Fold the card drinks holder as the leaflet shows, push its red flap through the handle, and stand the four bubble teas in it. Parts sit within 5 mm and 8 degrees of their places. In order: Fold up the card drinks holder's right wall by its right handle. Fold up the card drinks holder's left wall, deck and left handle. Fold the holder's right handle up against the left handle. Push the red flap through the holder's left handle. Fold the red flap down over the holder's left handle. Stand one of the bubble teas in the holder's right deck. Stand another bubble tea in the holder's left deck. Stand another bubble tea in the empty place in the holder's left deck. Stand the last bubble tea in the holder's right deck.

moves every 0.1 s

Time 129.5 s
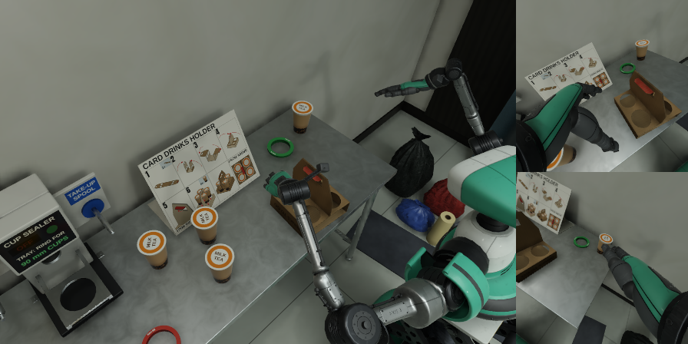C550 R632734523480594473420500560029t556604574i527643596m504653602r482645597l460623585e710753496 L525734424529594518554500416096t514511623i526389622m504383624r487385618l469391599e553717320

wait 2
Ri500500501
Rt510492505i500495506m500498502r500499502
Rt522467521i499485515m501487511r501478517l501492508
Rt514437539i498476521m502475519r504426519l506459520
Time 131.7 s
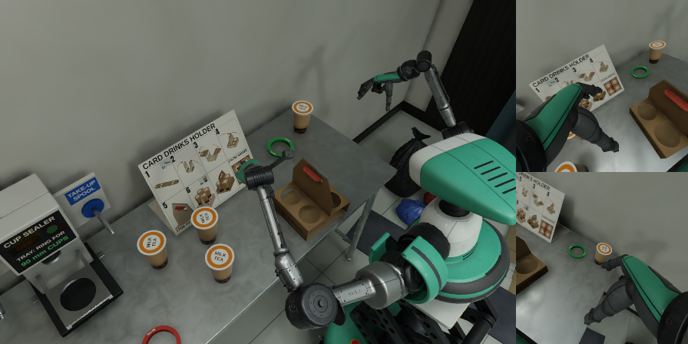C550 R609734536480594473420500560096t515488623i524603625m506607625r490540567l479539559e686754508 L502734437529594519554500416096t514511623i526389622m504383624r487385618l469391599e529717333

B535513500
B531511500
B526509500
B520507500
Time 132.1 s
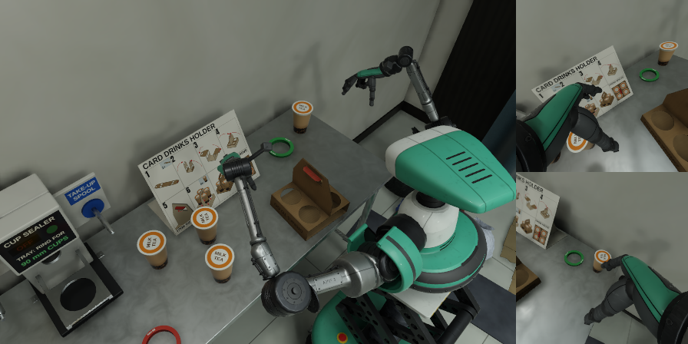C550 R596735542480594473420500560096t515488623i524603625m506607625r490540567l479539559e674754515 L489735444529594518554500416096t514511623i526389622m504383624r487385618l469391599e516717339

B513505500
B506502500
hold
hold
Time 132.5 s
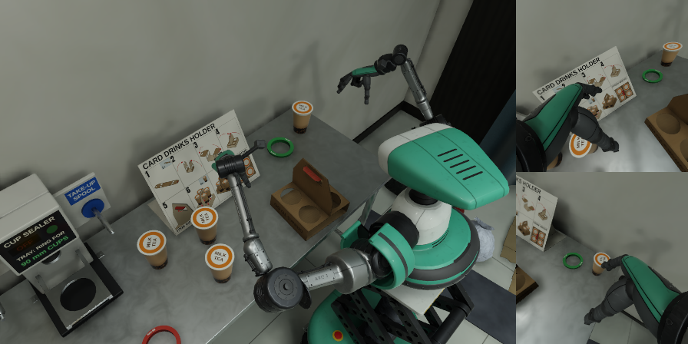C550 R593735544480594473420500560096t515488623i524604625m506607625r490540567l479539559e670753517 L486735445529594518554500416096t514511623i526389622m504383624r487385618l469391599e513717341

hold
hold
hold
hold
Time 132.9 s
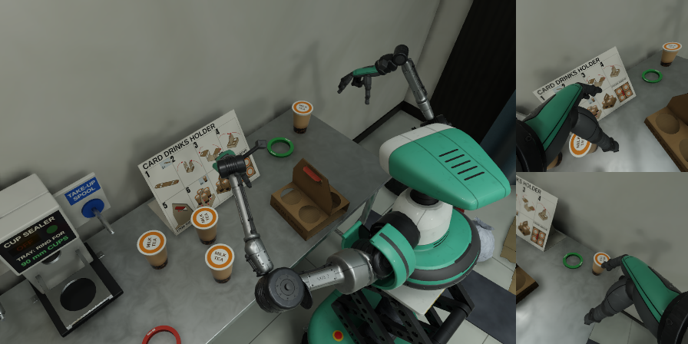C550 R593735544480594473420500560096t515488623i524604625m506607625r490540567l479539559e671754516 L486734445529594518554500416096t514511623i526389622m504383624r487385618l469391599e513717341

hold
hold
R484491510503503497500
R467485521507506494500
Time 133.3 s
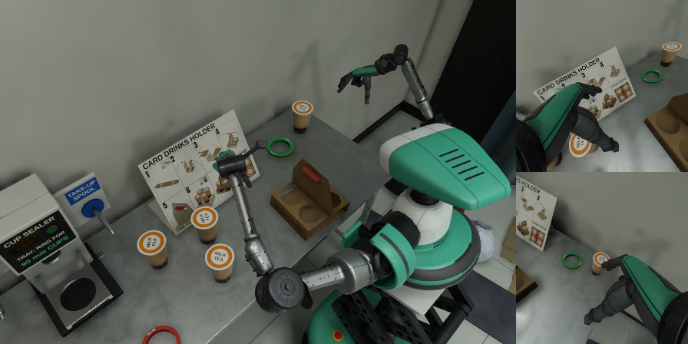C550 R591733546480595474421501562096t515488623i524604625m506606625r490540567l479539559e668752517 L486734445529594518554500416096t514511623i526389622m504383624r487385618l469391599e513717341

R455495527508507493500
R452513530508507494500
R452525532507506495500
R453529532507505495500
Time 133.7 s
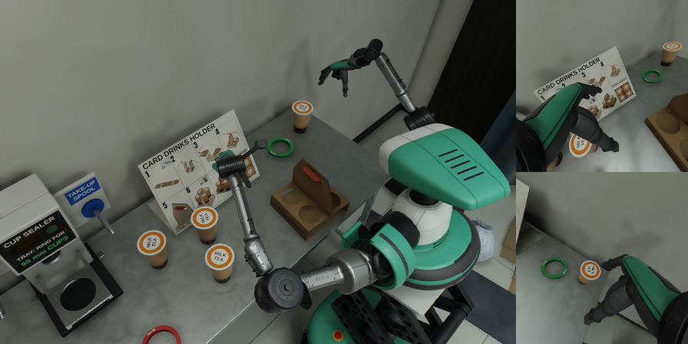C550 R572736558488598485427502568096t515488623i524604625m506606625r490540567l479539559e651745519 L486734445529594518554500416096t514511623i526389622m504383624r487385618l469391599e513717341

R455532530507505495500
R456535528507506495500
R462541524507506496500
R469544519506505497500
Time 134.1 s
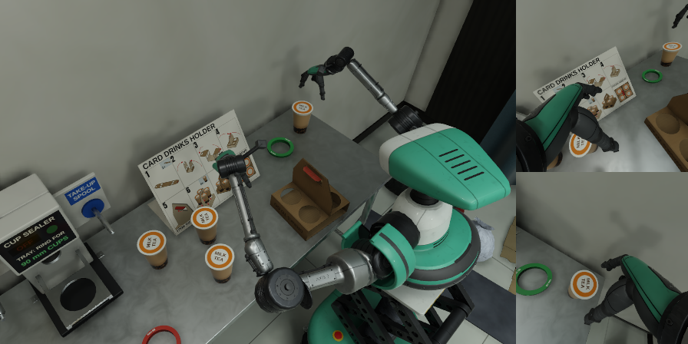C550 R554751570494600493433502574096t515488623i524604625m506606625r490540567l479539559e637743516 L486734445529594518554500416096t514511623i526389622m504383624r487385618l469391599e513717341

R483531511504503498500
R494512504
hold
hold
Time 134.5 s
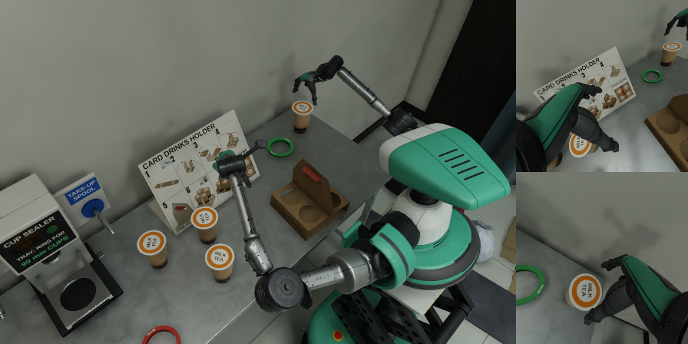C550 R550759573496600496435501576096t515488623i524604625m506606625r490540567l479539559e633745514 L486734445529594518554500416096t514511623i526389622m504383624r487385618l469391599e513717341

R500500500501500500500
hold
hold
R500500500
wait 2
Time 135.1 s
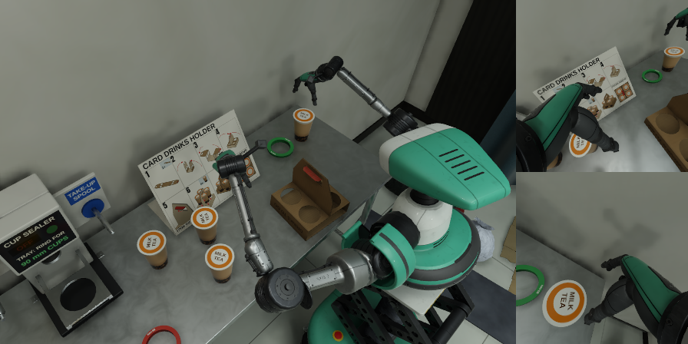C550 R550759573496600497435500576096t515488623i524604625m506606625r490540567l479539559e633745514 L486734445529594518554500416096t514511623i526389622m504383624r487385618l469391599e513717341

hold
hold
R497500473500496500500
R495501450500493500500e518519502
R498501459
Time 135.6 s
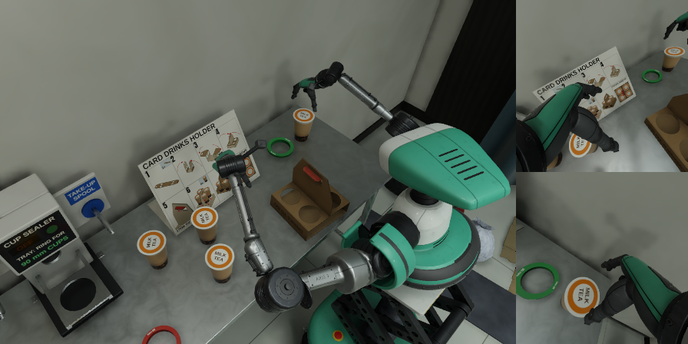C550 R548759561496600497430499572096t515488623i524604625m506606625r490540566l479539559e637749515 L486734445529594518554500416096t514511623i526389622m504383624r487385618l469391599e513717341

R500500484500498500500
hold
hold
hold
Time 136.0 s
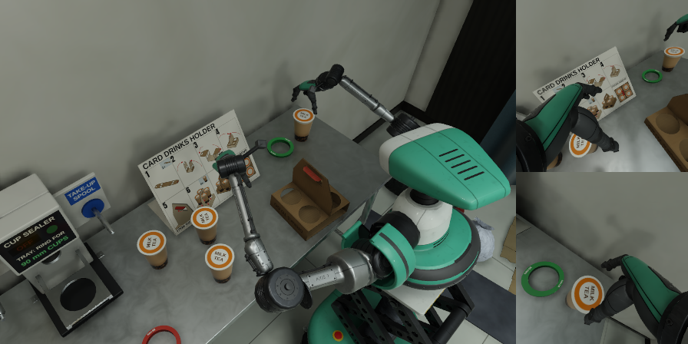C550 R549760560496600497430499571096t515488623i524604625m506606625r490540566l479539559e638750515 L486734445529594518554500416096t514511623i526389622m504383624r487385618l469391599e513717341

hold
R500498499
R500498499
hold
hold
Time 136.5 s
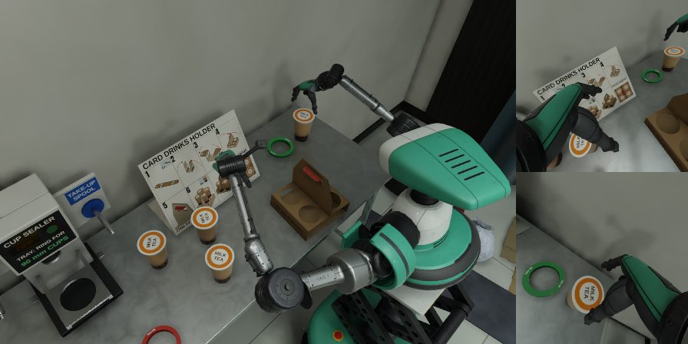C550 R549759559496600497430499571096t515488623i524604625m506606625r490540566l479539559e638750515 L486734445529594518554500416096t514511623i526389622m504383624r487385618l469391599e513717341

R501499500
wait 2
R501514500
R501528501
R501533501
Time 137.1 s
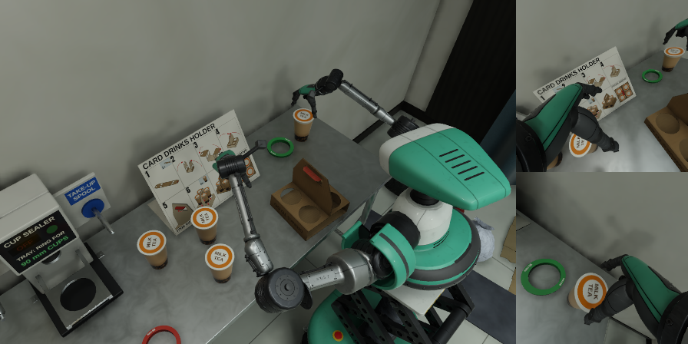C550 R549766560496600497430500572096t515488623i524604625m506606625r490540566l479539559e639753515 L486734445529594518554500416096t514511623i526389622m504383624r487385618l469391599e513717341

R501528500
R500524500
R500520500
R500512500
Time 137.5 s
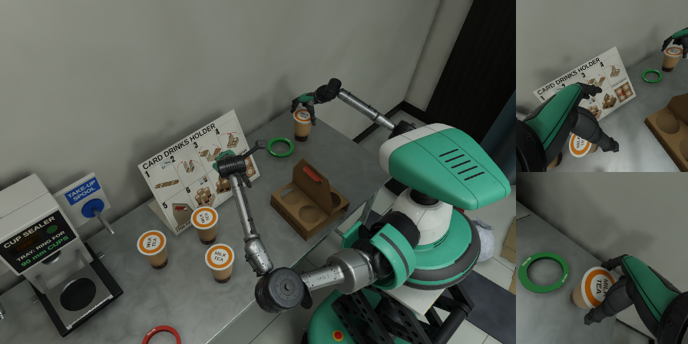C550 R549776560496600497430499572096t515488623i524604625m506606625r490540566l479539559e641758514 L486734445529594518554500416096t514511623i526389622m504383624r487385618l469391599e513717341

hold
hold
R501500499i500502499
hold
Ri500503499
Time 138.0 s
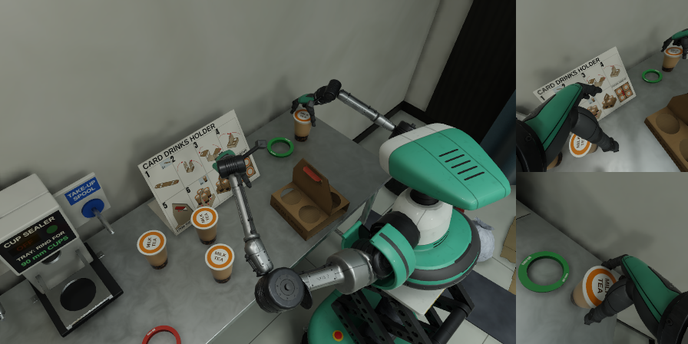C550 R549776560496600497430499572096t515488623i524604625m506606625r490540566l479539559e642759514 L486734445529594518554500416096t514511623i526389622m504383624r487385618l469391599e513717341

R500500500
hold
Rt500502501i500499500
Rt500511501i500493501m500494500
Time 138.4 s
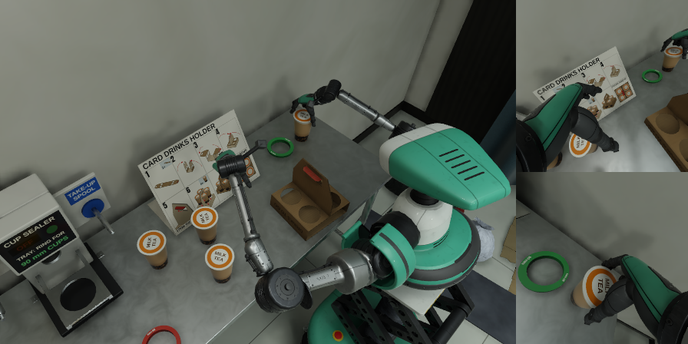C550 R549776560496600497430499572096t515488623i524607624m506606625r490540566l479539559e642759514 L486734445529594518554500416096t514511623i526389622m504383624r487385618l469391599e513717341

R501500502t500515501i500488501m500488500
Rt500499500i500487501m500488500
Rt500502502i500497501m500501500
Rt500511504i499495502m500501500r500500498l500500499
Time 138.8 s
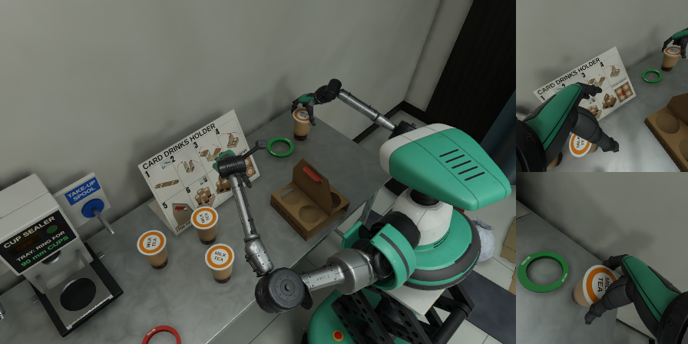C550 R549776560496600497430499572092t515490623i524598625m506597625r490540566l479539559e642759514 L486734445529594519554500416096t514511623i526389622m504383624r487385618l469391599e513717341

Rt500514503m500500501r500500497l500500498
Rt500512502i499491502m500495501l500500497
Rt499509501i499489502m500495500r500500497
Rt499510501i499488502m500496500r500500497l501501498
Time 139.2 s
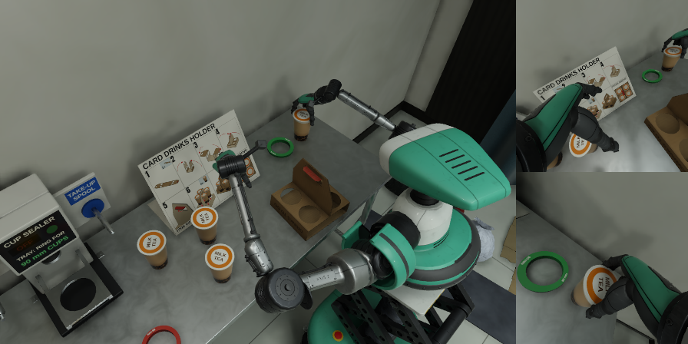C550 R549776560496600497430499572086t515497625i524599625m506596626r490540563l478539557e642759514 L486734445529594519554500416096t514511623i526389622m504383624r487385618l469391599e513717341

Rt499512501i499488501m500496499l501501498
Rt500514502r500501498
hold
Rt501517502m500496500r500501498l500500498
R500499501
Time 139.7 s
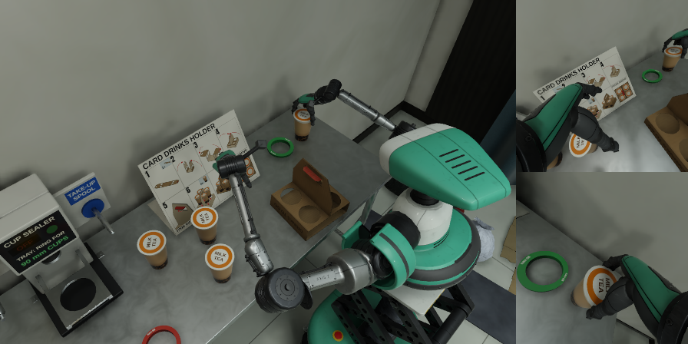C550 R549776560496600497430499572084t514497625i524596625m506594625r490541560l479540554e642759514 L486734445529594519554500416096t514511623i526389622m504383624r487385618l469391599e513717341

R500497501t501519502i499490502m500495501r500501498
R500495500t501519502i499488502m500494500r500501498l500501499
R499493500t501520502i499487502m500493500l500501499
R499493500
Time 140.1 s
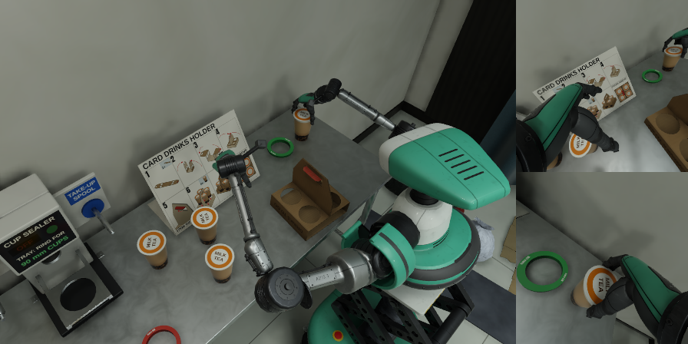C550 R549776561496600497430500572083t515498625i524597625m506595626r490542558l478541553e642758514 L486734445529594518554500416096t514511623i526389622m504383624r487385618l469391599e513717341

Rt501522501i499485501m500491499r499501499l500500499
Rt501523501i499484501m500490499r499501498
R501497499
hold
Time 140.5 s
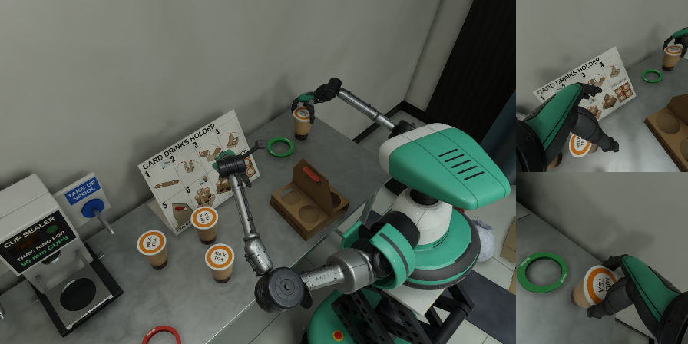C550 R549775561496600497430500572082t515499625i524596625m506594626r490543557l478541552e641758514 L486734445529594518554500416096t514511623i526389622m504383624r487385618l469391599e513717341

R501496499
R500493499
R500489500
R500484500
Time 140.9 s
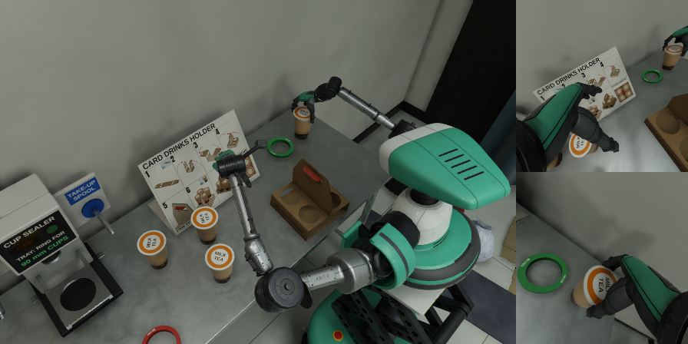C550 R549773560496600497430500572082t515499625i524596625m506594626r490543556l478541551e641757514 L486734445529594518554500416096t514511623i526389622m504383624r487385618l469391599e513717341

R501478499
R501471491
R501465478
R501466465500499500500
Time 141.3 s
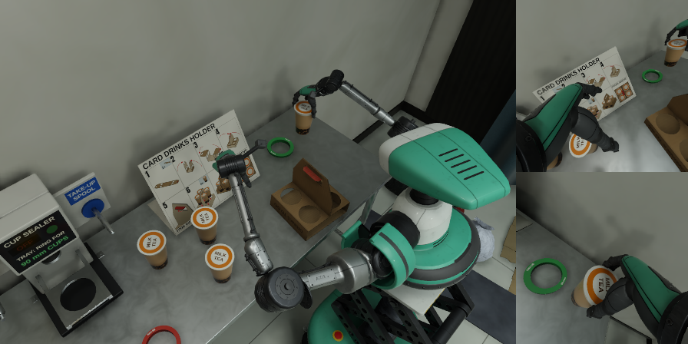C550 R549763557496600497430499571082t515499625i524596625m506594626r490543556l478541551e640754515 L486734446529594518554500416096t514511623i526389622m504383624r487385618l469391599e513717341

R502472456
R502479451e503500501
R502484449e501500500
R502486449499499500500e498501499
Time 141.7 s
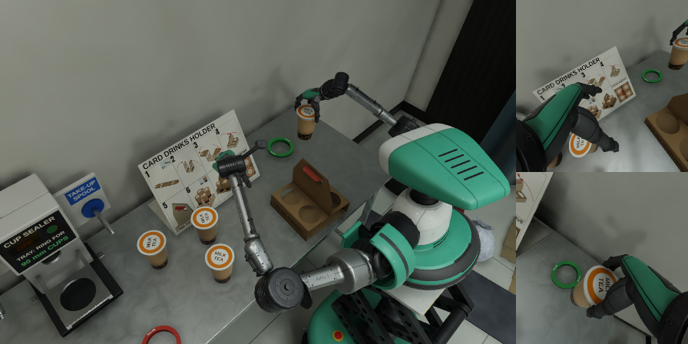C550 R550754538496600498430499571082t515499625i524596625m506594626r490543556l478541551e640753515 L486734445529594518554500416096t514511623i526389622m504383624r487385618l469391599e513717341

R502487448
R502489448t502522501i498485502m500491500l500501499
R502490448e493495499
R502491447e498483504
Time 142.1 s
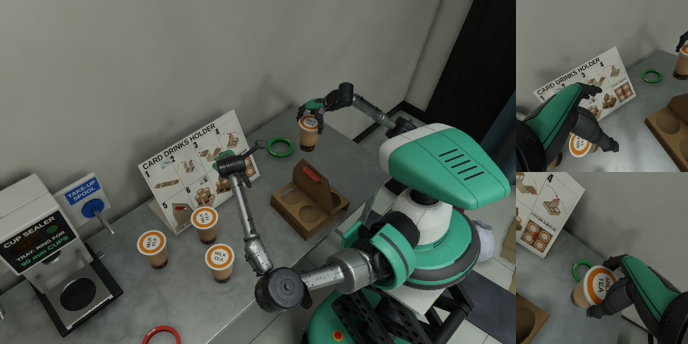C550 R551750516496600498429499570082t515499625i524597625m506595626r490543556l478542551e637753514 L486734445529594518554500416096t514511623i526389622m504383624r487385618l469391599e513717341

R503492448499500500500e500475506
R503495448e499473505
R503497448499499500500e496471503
R502505451e497472502
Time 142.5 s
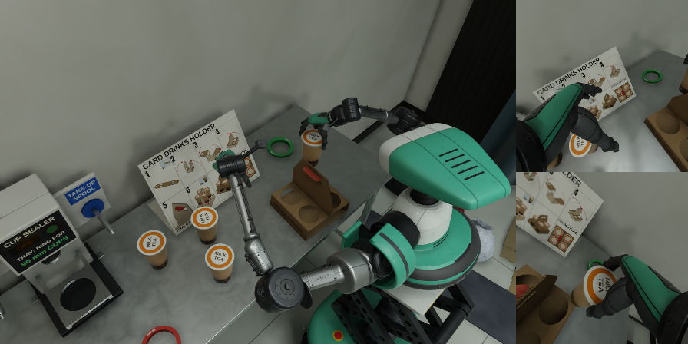C550 R552748495496600498429499570082t516499625i524597625m506594626r489543556l478542551e637742516 L486734445529594518554500416096t514511623i526389622m504383624r487385618l469391599e513717341

R502516456499499500500e499476502
R502517470e500483501
R502509487e501493501
Rt500521502i498484502m501491500
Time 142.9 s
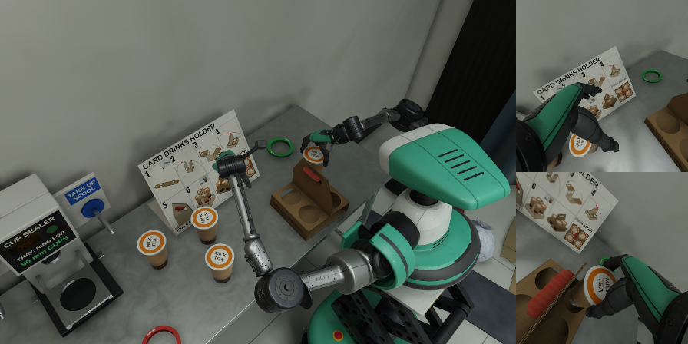C550 R553754482496600498428499570082t516499625i524597625m506594626r489543556l478542551e636735516 L486734445529594518554500416096t514511623i526389622m504383624r487385618l469391599e513717341

hold
R500498500
R500498498502500499500
R499498496505500498500e493489497
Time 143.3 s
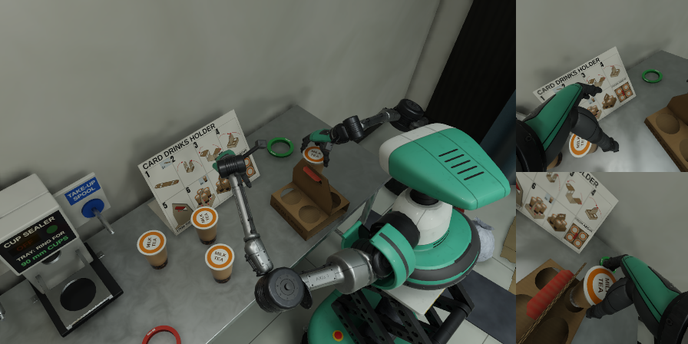C550 R553754482497600498428499570083t515498625i523597626m506594627r489543556l478542551e636735516 L486734445529594518554500416096t514511623i526389622m504383624r487385618l469391599e513717341

R499498496506500498500e493487497
Re496492498
R501498499
hold
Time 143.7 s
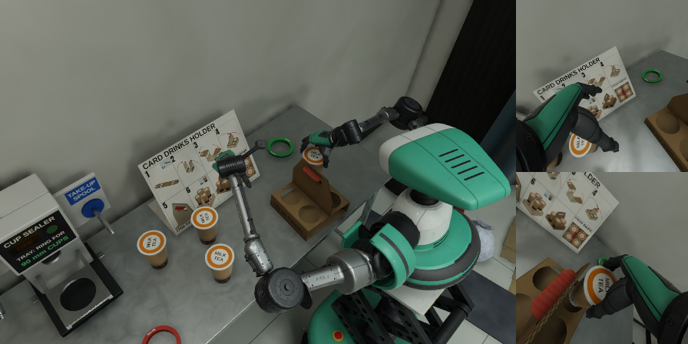C550 R552754481499600503428497569083t515497625i523597626m506594627r489543556l478542551e634732515 L486734445529594518554500416096t514511623i526389622m504383624r487385618l469391599e513717341

hold
hold
R501506498500501500500
R501515497
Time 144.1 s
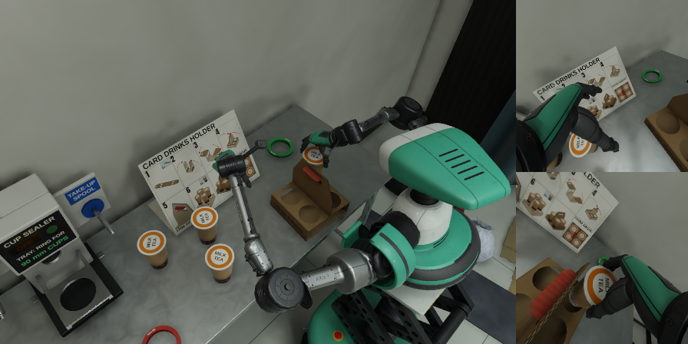C550 R552755481499600503428497570083t515497625i523597626m506594627r489543556l478542551e634732515 L486734445529594518554500416096t514511623i526389622m504383624r487385618l469391599e513717341

R501520497
R500519498
R500515499
R500511499
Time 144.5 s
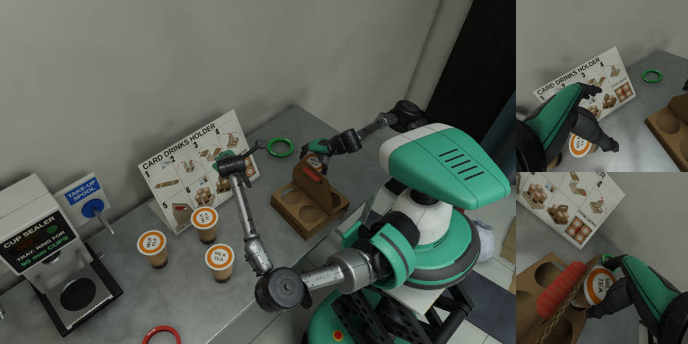C550 R552763480499600503429497570083t515497625i523597626m506594627r489543556l478542551e635737516 L486734445529594518554500416096t514511623i526389622m504383624r487385618l469391599e513717341

R500505499
hold
hold
hold
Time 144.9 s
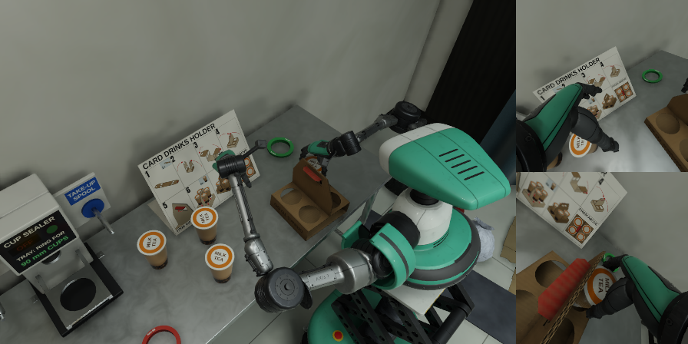C550 R552765480499600503429497570083t515497625i523597626m506594627r489543556l478542551e635737516 L486734445529594518554500416096t514511623i526389622m504383624r487385618l469391599e513717341

R501512500
R501525500e504509501
R501526500e504509501
R500517500
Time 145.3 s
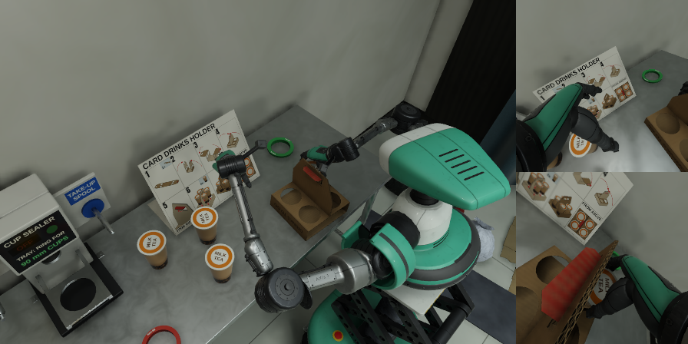C550 R552773480499600503429497570083t515497625i523597626m506594627r489543556l478542551e636740516 L486735445529594518554500416096t514511623i526389622m504383624r487385618l469391599e513717341

R501511499
R501508499
R501504499
hold
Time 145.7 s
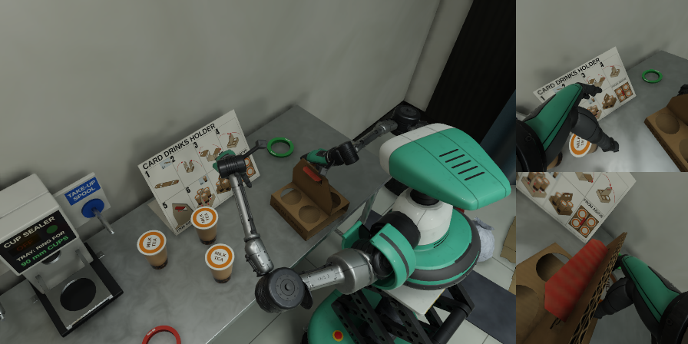C550 R552776480498600503429496570083t514498625i523597626m506594627r489543556l478542551e636742516 L486734445529594519554500416096t514511623i526389622m504383624r487385618l469391599e513717341

hold
R500503500t501516502i499488502m500493500
R500502500t500505501i500496501m500498500
R500501499t500499500i500501500m500501500
Rt500499500i500501500m500501500
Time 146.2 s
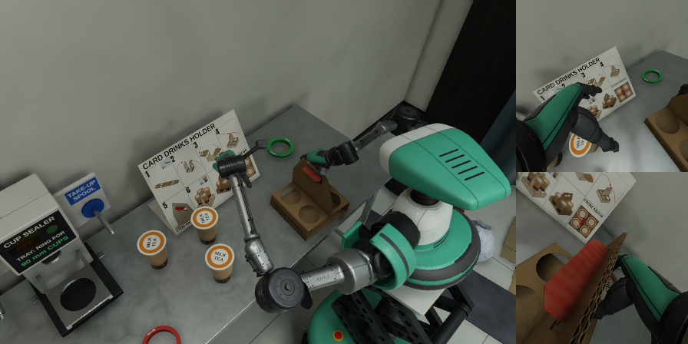C550 R552776480498600503429497570087t513495625i524599625m506595627r489543556l478542551e636742516 L486734445529594518554500416096t514511623i526389622m504383624r487385618l469391599e513717341

Rt501499500i500501500m500502500
R501501500t501499500i500501500m500502500
R501496500t501498500i500503500m500504500
R501490500
R502481501
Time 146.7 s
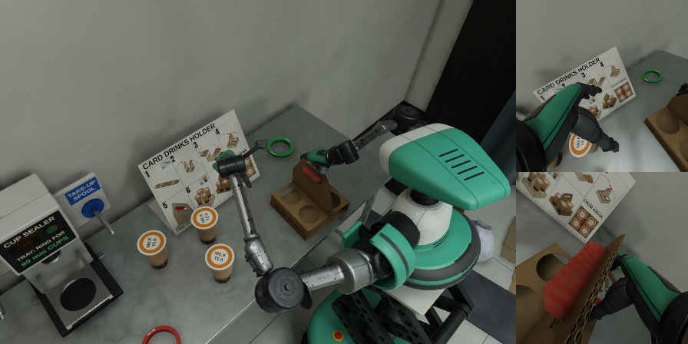C550 R552774480499600503429497570094t514493624i524603625m506599627r489543556l478542551e636741516 L486734445529594518554500416096t514511623i526389622m504383624r487385618l469391599e513717341

R504475503t500501500m500502500
R504482502t500501500
R502493501t500499500i500501500m500503500r500498503l501498503
Rt500497499m500503499r501497504l501497505
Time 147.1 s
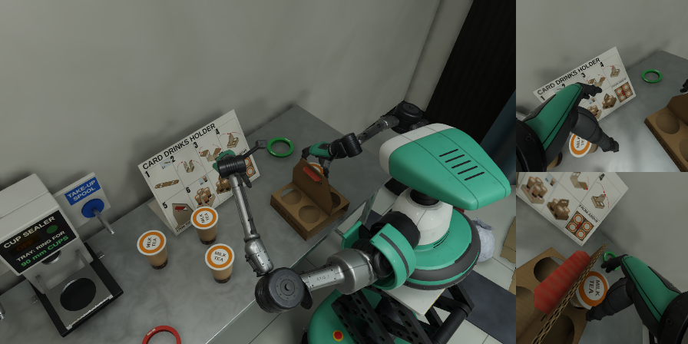C550 R554768481499600503429497570094t514493624i524603625m506601627r490543556l478542551e637739516 L486734445529594519554500416096t514511623i526389622m504383624r487385618l469391599e513717341

Rr500499505l500499503
Rt501498500r500499503l501499505
R500499500
R504487506499499501500t501497499i500502499m500503499r500500502l501499504
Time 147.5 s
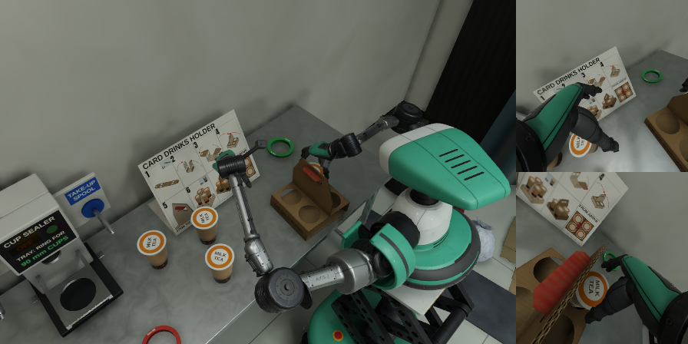C550 R554768481499600503429497570096t515490624i524604625m506604626r490540562l479539557e637739516 L486734445529594518554500416096t514511623i526389622m504383624r487385618l469391599e513717341

R511465518496498503500r500500502e523487507
R519452532494498504500m500502500r500500502l500500502
R527456543492497505500r500500502
R533465551492497505500r500500502
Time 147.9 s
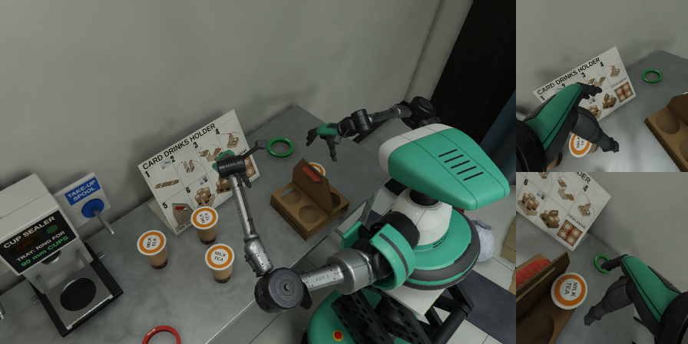C550 R560752492493600496427498568096t515487623i523602625m506606625r490540564l478539559e651735520 L486734445529594519554500416096t514511623i526389622m504383624r487385618l469391599e513717341

R535473555493497505500r500500502
R535477557494498504500
R535480557495498503500e550499493
R536481557495498504500e545496490
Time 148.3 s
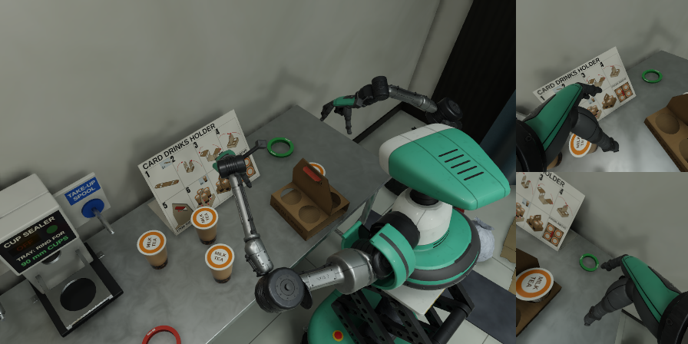C550 R575741515487598486424500565096t515487623i523602626m506606626r490540566l478539560e675735518 L486734445529594519554500416096t514511623i526389622m504383624r487385618l469391599e513717341

R536482557494498504500
R536483558493498505500
R536483558492497505500
R529487545494497504500
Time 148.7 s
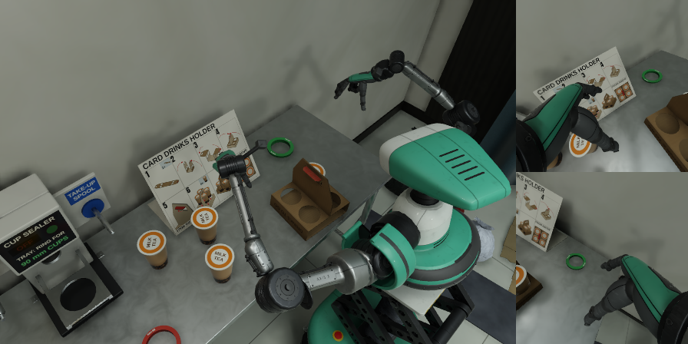C550 R590734538481595475421500562096t515487623i523602626m506606626r490540566l478539560e686735514 L486734445529594519554500416096t514511623i526389622m504383624r487385618l469391599e513717341

R515493522
R503498505
hold
hold
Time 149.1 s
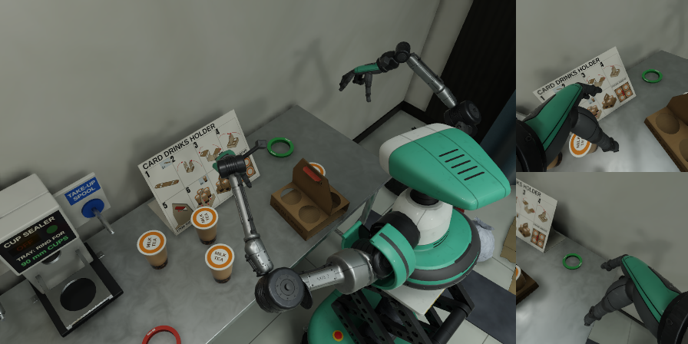C550 R593732544479594473420500560096t515487623i523602626m506606626r490540566l478539560e687735514 L486734445529594519554500416096t514511623i526389622m504383624r487385618l469391599e513717341

hold
hold
R500501500
hold
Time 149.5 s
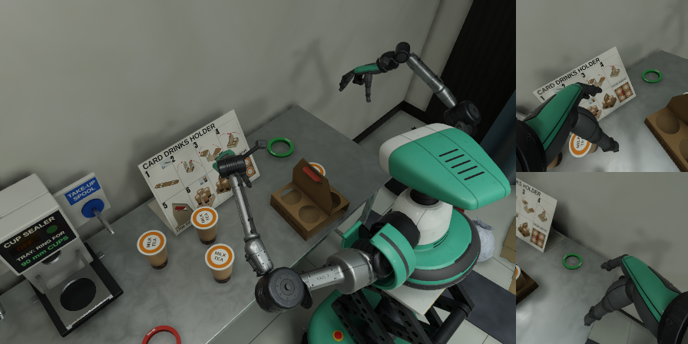C550 R593732544480594473420500561096t515487623i523602626m506606626r490540566l478539560e687735514 L486734445529594518554500416096t514511623i526389622m504383624r487385618l469391599e513717341

R500501500
hold
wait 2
B499504500
B496511500
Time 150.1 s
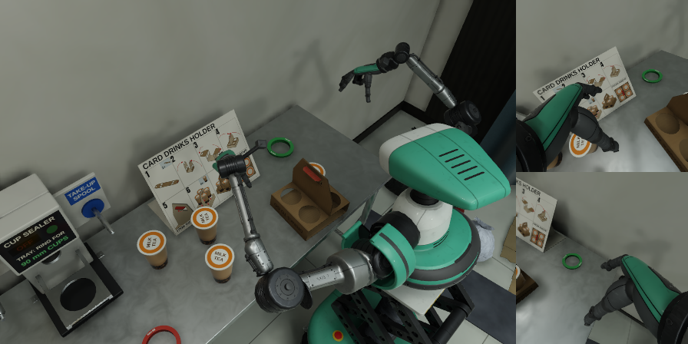C550 R593732544480594473420500561096t515487623i523602625m506606626r490540566l478539560e687735514 L486734445529594518554500416096t514511623i526389622m504383624r487385618l469391599e513717341

B493520500
B490528500
B487535500
B485541500
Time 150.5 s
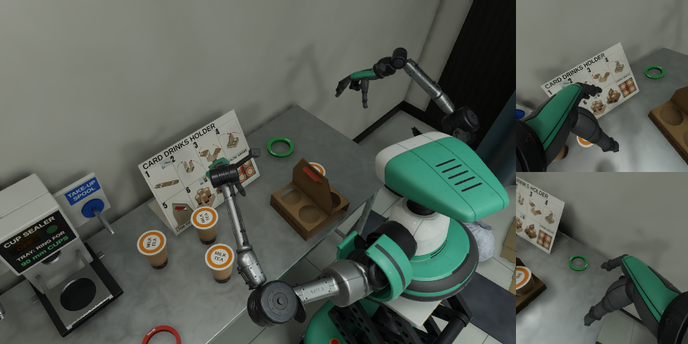C550 R588732534480594473420500561096t515487623i523602625m506606626r490540566l478539560e682735504 L481734435529594518554500416096t514511623i526389622m504383624r487385618l469391599e508717331

B483545500
B482549500
B481551500
B481553500
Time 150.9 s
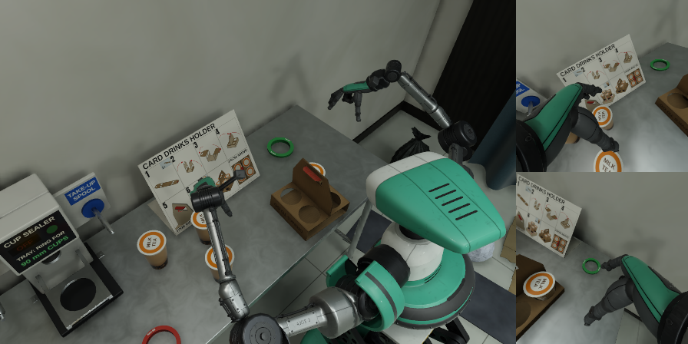C550 R578732515480594473420500561096t515487623i523602625m506606626r490540566l478539560e672735485 L471734416529594518554500416096t514511623i526389622m504383624r487385618l469391599e498717312

B481553499
B482551499
B483548500
B484544500
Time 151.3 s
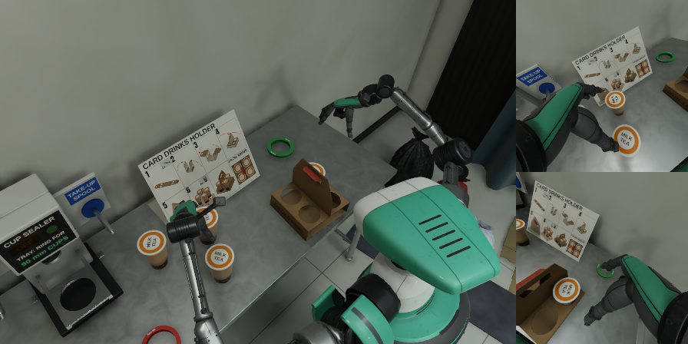C550 R567732494480594473420500561096t515487623i523602625m506606626r490540566l478539560e661735464 L460734395529594519554500416096t514511623i526389622m504383624r487385618l469391599e487717292

B486539500
B488532500
B491525500
B494517500
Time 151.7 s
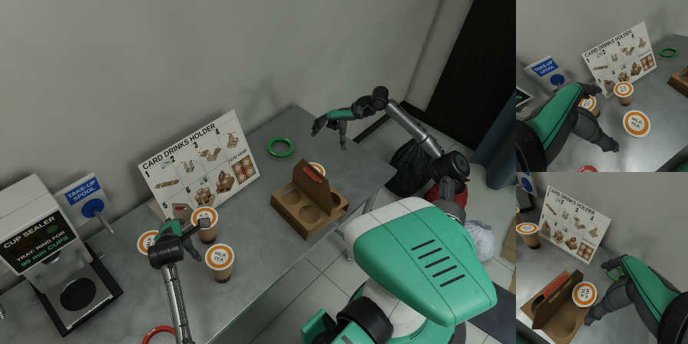C550 R560732481480594473421500561096t515487623i523602625m506606626r490540566l478539560e654735451 L453734382529594519554500416096t514511623i526389622m504383624r487385618l469391599e480717278

B497509500
hold
hold
hold
